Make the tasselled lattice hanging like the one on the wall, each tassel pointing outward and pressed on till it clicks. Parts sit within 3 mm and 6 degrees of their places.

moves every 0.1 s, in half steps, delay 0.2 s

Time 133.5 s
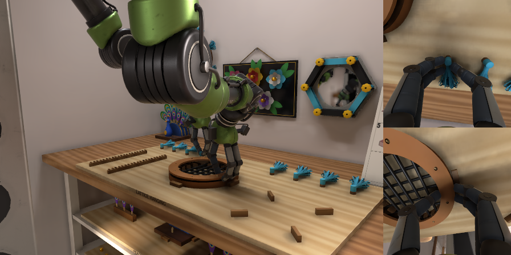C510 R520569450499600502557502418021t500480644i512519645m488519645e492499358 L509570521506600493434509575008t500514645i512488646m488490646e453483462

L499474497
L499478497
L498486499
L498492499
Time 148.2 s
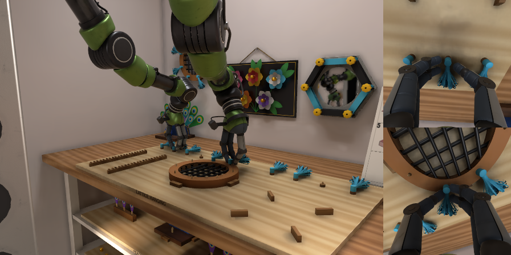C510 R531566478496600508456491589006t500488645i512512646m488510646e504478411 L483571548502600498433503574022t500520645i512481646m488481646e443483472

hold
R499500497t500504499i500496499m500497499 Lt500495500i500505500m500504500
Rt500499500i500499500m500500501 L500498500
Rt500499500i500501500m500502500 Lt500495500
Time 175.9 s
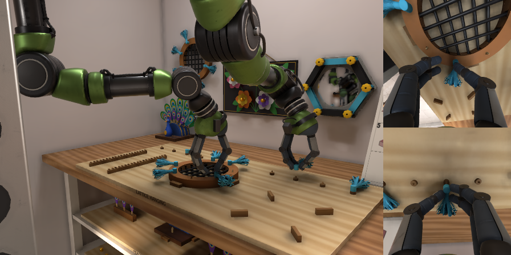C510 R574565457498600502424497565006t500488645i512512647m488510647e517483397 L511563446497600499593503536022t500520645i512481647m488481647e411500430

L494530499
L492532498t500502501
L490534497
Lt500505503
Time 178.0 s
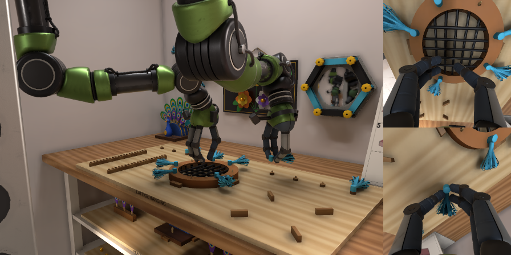C510 R554558454497596526482474595006t500488645i512512647m488510647e509492384 L508559465498600497571504570023t500521646i512481647m488481647e412500431

R390500479513608498500 L467498668502394501500
R392500480504608500500 L466498669502394501500
R391500482500608504500 L466498669502394501500
R393500483492608509500 L467498668503394502500
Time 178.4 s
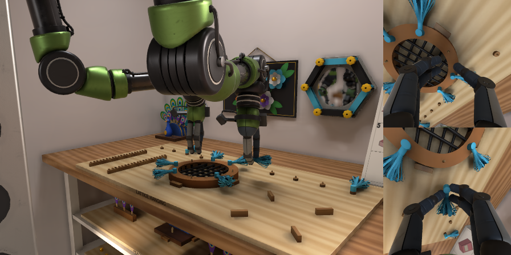C510 R537558451516593533537464585006t500488645i512512647m488510647e498497371 L503560492500600495521505598022t500521646i512481647m488481647e421499436

R393500483489608515500 L469498664503398502500
R394500484488608521500 L472498647503408502500
R394500484491608525500 L476502624502422501500
R399498484494604527500 L479510589502442501500
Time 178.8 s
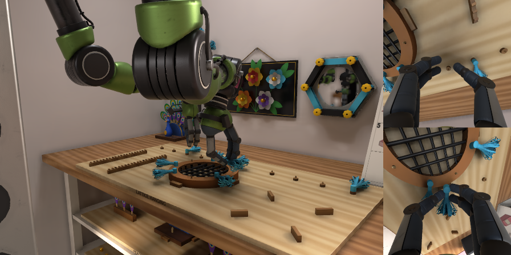C510 R520558448527595516581469550006t500488645i512512647m488510647e493499366 L498560519502600496464504593022t500521646i512481647m488481647e434495449

R404498482496600528500 L485518558502460501500
R419500484499586527500 L492522530502478501500
R434504486503568527500 L498520512
R458516490505546524500
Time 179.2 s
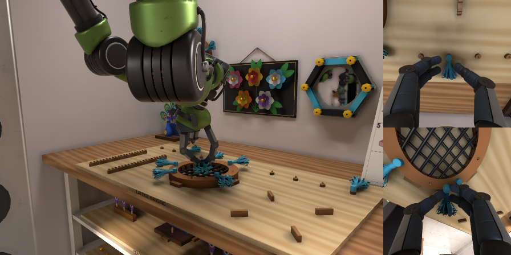C510 R504558445518598499598482498006t500488645i512512647m488510647e491499362 L495562533502600497436504577022t500521646i512481647m488481647e443488462

R476524493505528519500t500508497i500491497
R489526496
R495522497503506506500
R497516498
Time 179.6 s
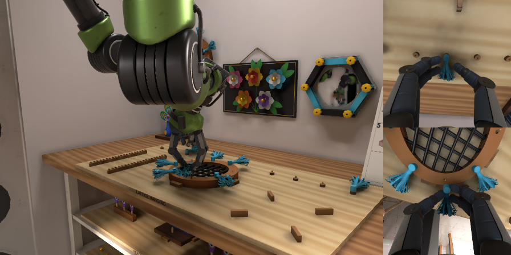C510 R497561444505600498596495472006t500488645i512512647m488510647e490500357 L495564534502600497434503575022t500521646i512481647m488481647e445486464

hold
hold
hold
hold
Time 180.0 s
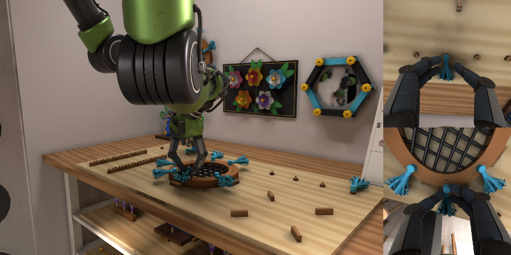C510 R497563444503600499596497471006t500488645i512512647m488510647e489500356 L495564535502600497434503575022t500521646i512481647m488481647e445486464

R502502501 L501512498500498500500
R502502504 L504524498
R505504507 L505532498
R505506507500502500500 L505530498
R503510506 L503524499
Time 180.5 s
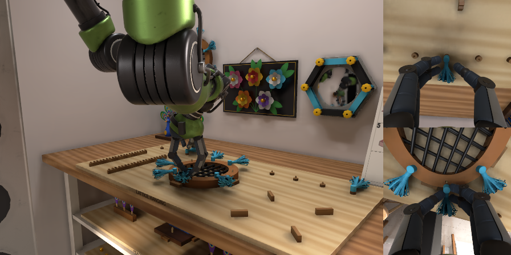C510 R497564444503600499596497471006t500488645i512512647m488510647e490500356 L495567534502600497433503575022t500521646i512481647m488481647e446486465

R501512503 L501518498
R500512500
R499512497
R501508498500500500500
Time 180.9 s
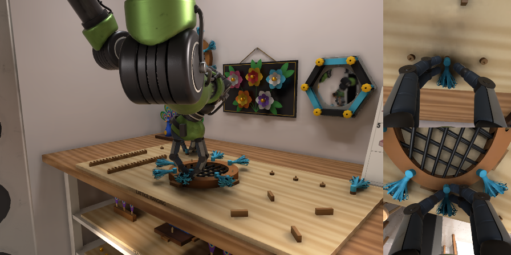C510 R497565445503600499595497470006t500488645i512512647m488510647e490500358 L496571535502600497433503574022t500521646i512481647m488481647e448484466

hold
R500502500
hold
hold
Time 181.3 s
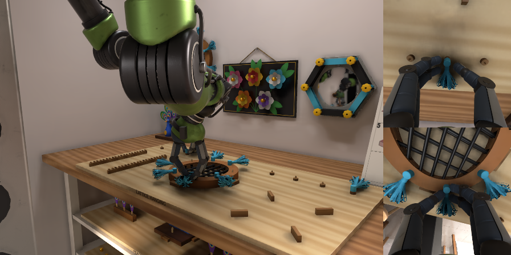C510 R498567445503600499595497470006t500488645i512512647m488510647e490500358 L496571535502600497433503574022t500521646i512481647m488481647e448484467

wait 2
R499500497t500506498i500493497m500495498 Lt500495500i500505500m500504500
Rt500502499i500498499m500498499 L500498500t500494500m500505500
Rt500499500i500501500m500501500 Lt500494500i500506500m500505500
Rt500498500i500502500m500502500 Lt500494500i500506500m500505500
Rt500497500i500503500m500503500 Lt500494500i500506500m500505500
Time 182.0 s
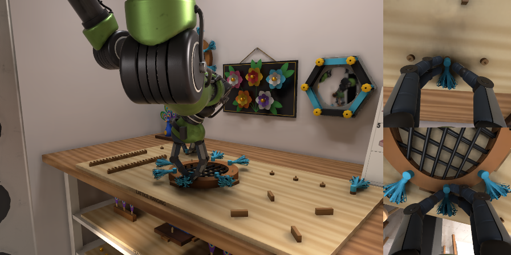C510 R498567446503600499595497470007t500487645i512512647m488510647e490500358 L496571535502600497433503574016t500517646i512484647m488484647e448484467

R498496499t500495500i500504500m500504500 Lt500494500i500501500m500505500
R498488499t500493500i500505500m500507500 Lt500498499i500503499m500501500
R498480499t500493501 Lt500495497i500506497m500504498
R498476499t500498501 L499496497t500491496i500509497m500506497
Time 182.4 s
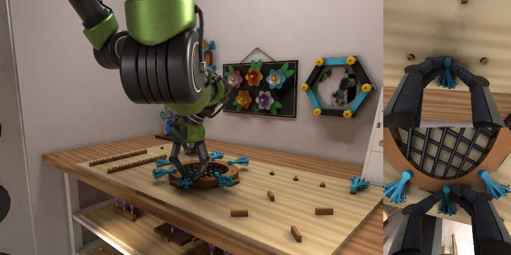C510 R498567445503600499595497470013t500484645i512516647m488513647e490500358 L496571535502600497433503574008t500512647i512487648m488488647e448484467

R501474498 L499494497t500489495i500510496m500508496
R503478499t500501500 L499488497m500507497
R509484500 L499484497i500510496
R519492504 L499478497
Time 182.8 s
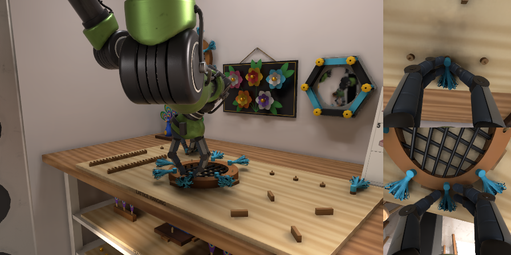C510 R497564446503600499595497470022t500479646i512519647m488519647e490500358 L496571535502600497433503574006t500511646i512488647m488489646e448484467

R526498503 L499476497
R528504504 L498474499
R523506504498500499500 L498478499
R515506502 L498484499
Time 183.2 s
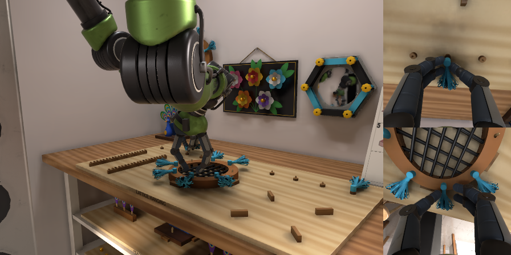C510 R500562446503600499595497470022t500480646i512519647m488519647e490499359 L496568535502600497433503574005t500511645i512488647m488489646e447485466

hold
R501502498500500500500
hold
hold
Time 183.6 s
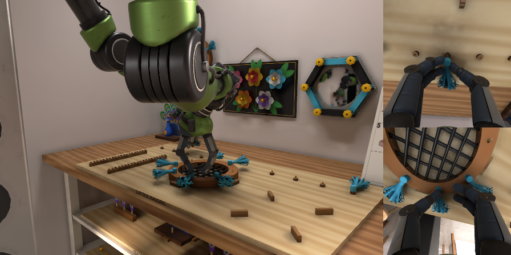C510 R503563447503600498595497470023t500479646i512519647m488519647e491499360 L496565535502600497433503574005t500511645i512488647m488489646e447485465

hold
L499498497
R501504498t500501500
R501508498
R501514498
R501522498
R501528498t500501500
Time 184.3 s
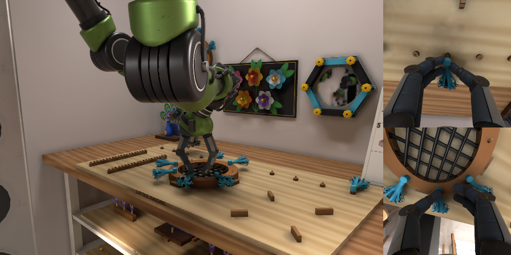C510 R503563447502600498595497470022t500479646i512519647m488519647e491499360 L496565535502600497433503574005t500511645i512488647m488489646e446485465

R502532497
R504532498
R506534497
R506534497t500498503
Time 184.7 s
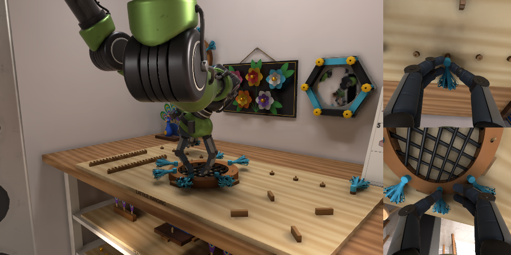C510 R502563447501600499595499470020t500482644i512519647m488519647e491499361 L496565534502600498433503574005t500511645i512488647m488489646e447485465

hold
Rt500496504
hold
R509528496t500495505
R507522495t500494506
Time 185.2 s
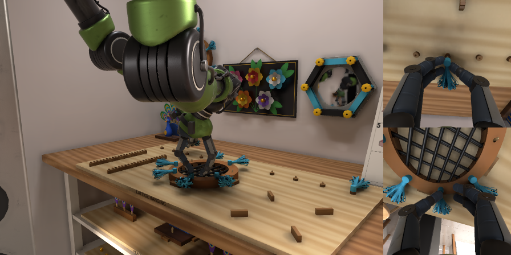C510 R502564447500600500596500471019t500483643i512519647m488519647e492499361 L495565534502600498433503574005t500511645i512488647m488489646e447485465

R507508495
R506492497t500494505
R506482497496498491500 L502496501
R509476496495494488500t500495502 L500488500
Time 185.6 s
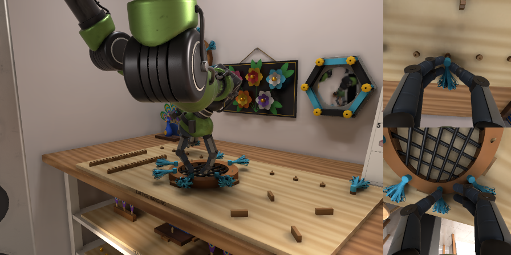C510 R503563447501600499596499470021t500481646i512519647m488519647e492499361 L496565534502600498433503574005t500511645i512488647m488489646e447485465

R520476493495482484500t500498500 L498474495
R538482489497466480500t500502498 L501460487501502498500
R561492486498446476500t500504497 L510458471501510498500
R586498482499426474500 L521466450500522500500
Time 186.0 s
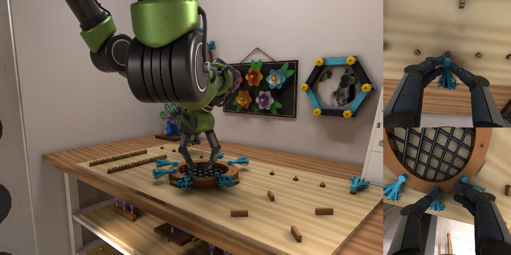C510 R505560446507600497597493476026t500476649i512519647m488519647e491499361 L496563535502600497433503575005t500511645i512488647m488489646e446486465

R606500480500412475500 L537480422500536500500
R619500478504404477500 L550490392500548500500
R622500475507400476500 L561496369500558500500
R623500473511396476500 L568498352500566500500
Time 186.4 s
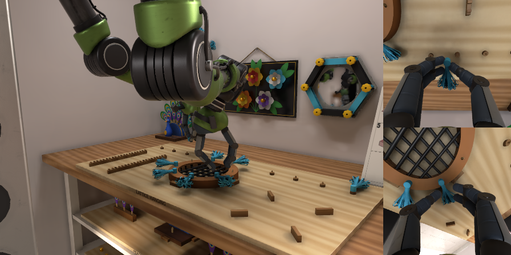C510 R520559444521598503596479515022t500480646i512519647m488519647e493499364 L500558526502600497444503583005t500511645i512488647m488489646e444489459

R624498472511396481500 L570498344500570500500
R626498473507396488500 L572500341500570500500
R629500475499396497500 L572500341500570500500
R630500477489396503500 L572500341498570499500
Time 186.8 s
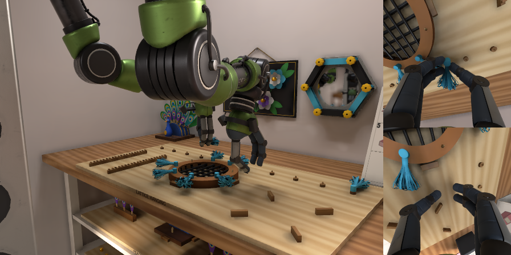C510 R540559441525594523570466563022t500480646i512519647m488519647e495499364 L511558503501600497477503597005t500511645i512488647m488489646e440493447

R631500476481396505500 L572500345498570499500
R630498477477394503500 L568500352498568499500
R630496477474394501500 L560500366498560499500
R629496479473394499500 L548504387498550499500
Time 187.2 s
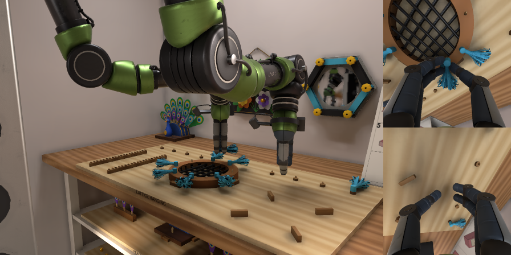C510 R561560438508596528525471592022t500480646i512519647m488519647e503497371 L523558478499600497515503599005t500511645i512488647m488489646e438495439

R629496479473396494500 L535512419498536499500
R625496482475398491500 L522522448498524499500
R616498483477406487500 L510526474t500491496i500511495
R600500486482416487500 L502524488
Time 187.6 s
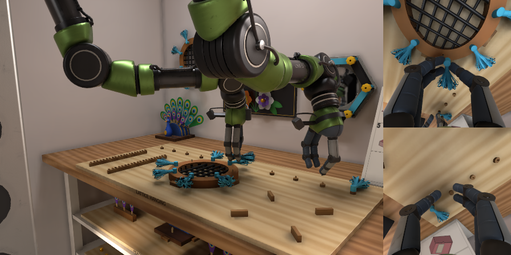C510 R581560434495599515469484594022t500480646i512519647m488519647e516491380 L531559461498600498541503591005t500511645i512488647m488489646e439495434

R580508488486434488500 L500518496
R555518492493452492500 L498510499
R534524496497470494500
R515524497
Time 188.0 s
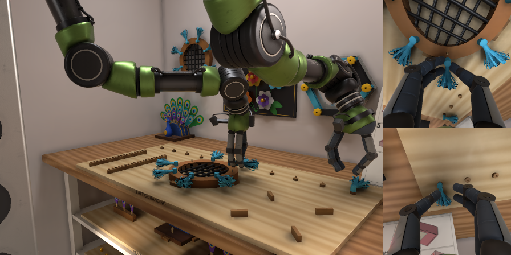C510 R597560431496600503431495572022t500480646i512519647m488519647e524487385 L532563458498600497545503589005t500511645i512488647m488489646e440495434

R505516498 L497500501
R500508500
hold
hold
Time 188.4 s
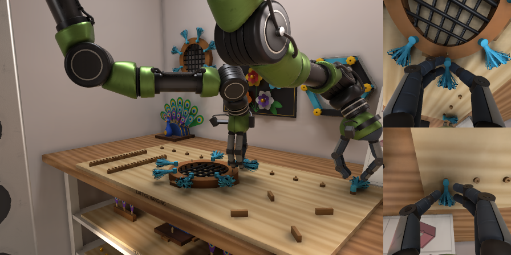C510 R600564431497600502424497565022t500480646i512519647m488519647e526485385 L532563458498600497545503589005t500511645i512488647m488489646e440495434

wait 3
R497498501
hold
hold
R497510498500502500500 L496500500
R496520495500506500500 L492502502500498500500
R496528495 L487504502
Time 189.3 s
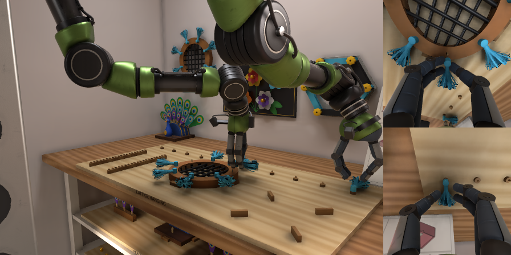C510 R600564431498600502424497565022t500480646i512519647m488519647e526485386 L532563458498600497545503589005t500511645i512488647m488489646e440495434

R498528496500506500500 L486506504500496500500
R498524499 L487508502
R498518499 L492510502
L496512500
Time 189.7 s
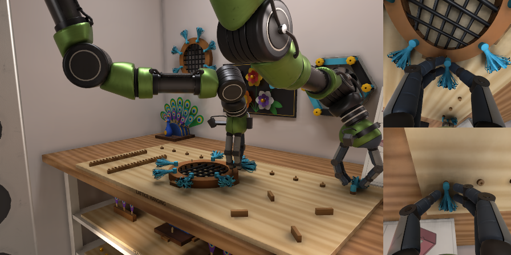C510 R600569431497600502426497567022t500480646i512519647m488519647e527484387 L531564459498600497543503590005t500511645i512489647m488489646e439495434

L497512501
hold
hold
L498500499
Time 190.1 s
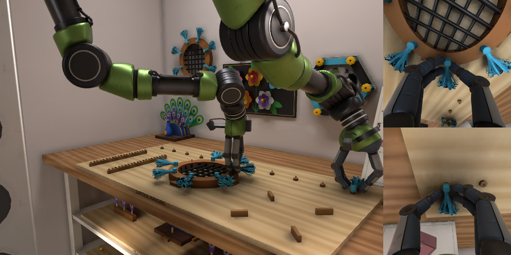C510 R600571431497600502426497568022t500480646i512519647m488519647e528483388 L530566459498600497543504590005t500511645i512489647m488489646e439495434

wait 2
R497498498t500506500i500494500m500494500 L498500499t500495498i500505498m500503499
Lt500499500i500501500m500501500
Rt500506500i500494500m500494500 Lt500502500i500499500m500498500
Rt500506500i500494500m500494500 Lt500503500i500498500m500497500
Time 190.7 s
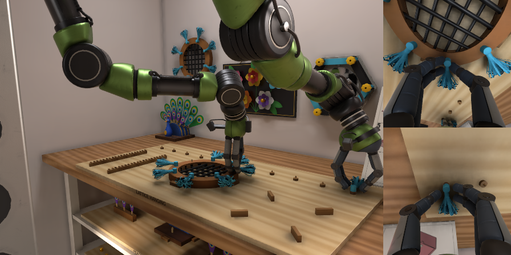C510 R600571431497600502426497568020t500481646i512518647m488518647e528483388 L530567459498600497543503590006t500511645i512488647m488489646e439495434

Rt500506500i500494500m500494500 Lt500504500i500496500m500496500
Rt500501499i500499499m500497499 L497496501t500507500i500494500m500494500
Rt500505497i500496498m500497498 L497488501t500508500
R497498498t500509496i500493497m500494497 L497480501t500507500
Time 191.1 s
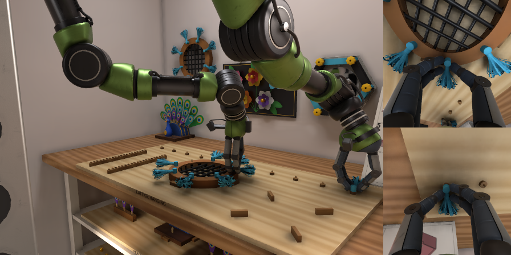C510 R600571430497600502426497568008t500487647i512512648m488512647e528483387 L530567459498600497543503590011t500514645i512486647m488486647e439495434

R498494499t500511495i500491496m500493497 L498474499t500502500
R497492498 L498474499
R498488499 L495478497t500499500
R497484498 L490486494
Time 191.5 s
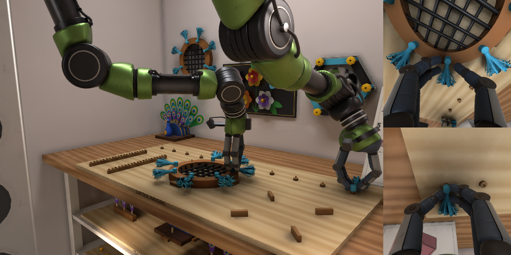C510 R600571430497600502426497568006t500488645i512512647m488511647e528484387 L530565459498600497543503590023t500521645i512481647m488481647e438495434

R497478501 L484492488501500498500
R497474501 L478498483
R497474501 L476502482
R498478499 L479506484
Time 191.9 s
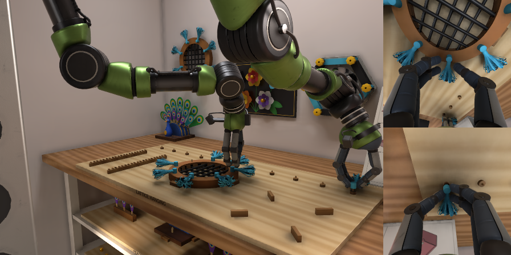C510 R600569430497600502426497568006t500489645i512512647m488511647e527484387 L529562458499600497543503590023t500521645i512481647m488481647e437496433

R498484499 L485506489
hold
hold
hold
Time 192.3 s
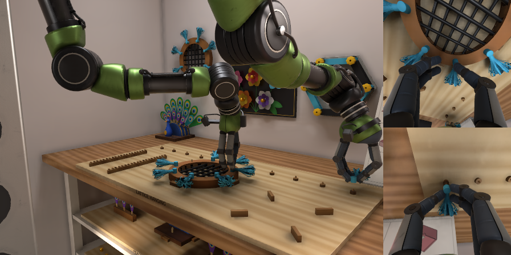C510 R600565430497600502426497568006t500489645i512512647m488511647e526485386 L526563456499600497543503590023t500521645i512481647m488481647e433497432

L498506499
L498510499
L498518499
L497524498t500500501
L497528498
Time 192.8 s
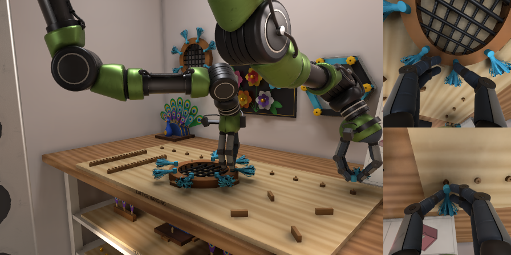C510 R600565430497600502426497568006t500489645i512512647m488511647e526485386 L526563456499600498543502590022t500520645i512481647m488481647e433497432

L495530497
L494532494t500502502
L494534494t500503503
Lt500504504
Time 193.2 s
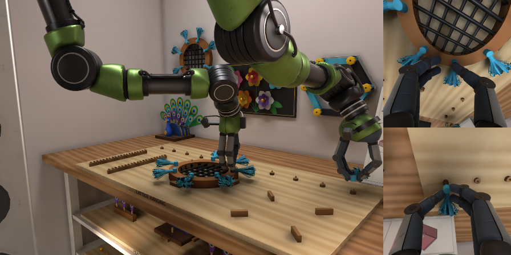C510 R600565430498600502426497568006t500489645i512512647m488511647e526485386 L526563456500600499543501590020t500518644i512481647m488481647e433497432

Lt500505504
Rt500508497m500492497 Lt500507504
hold
R501492498 L491526492t500509505
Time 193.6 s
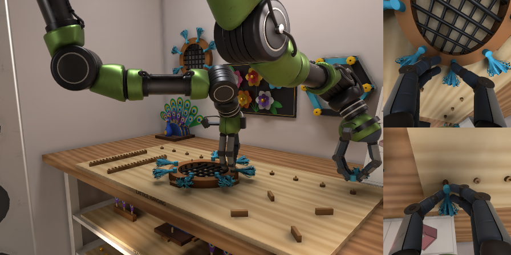C510 R600565430498600502426497568006t500489645i512512647m488511647e526485386 L527564457501600500543500590018t500516644i512481647m488481647e434497432

R498484499 L491516492t500510505
R495472502500498500500 L492498493t500510505
R486462508500496500500 L491476495t500510504
R469462519500490500500 L486448504496500502500
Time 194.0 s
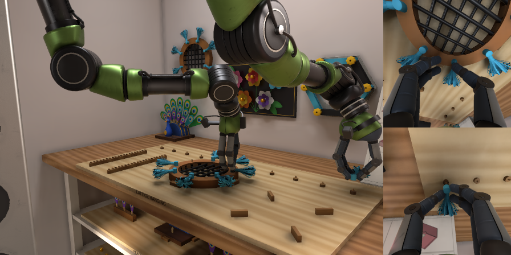C510 R600564430498600502426497568006t500488645i512512647m488511647e526485386 L526563456501600500543500590020t500518645i512481647m488481647e433497432

R446470534500482500500 L475424516497498501500
R415482548500474500500 L452416532497496501500t500497498
R390490564500466500500 L427426548497494501500t500494497
R370496576502460501500 L404444568497492501500
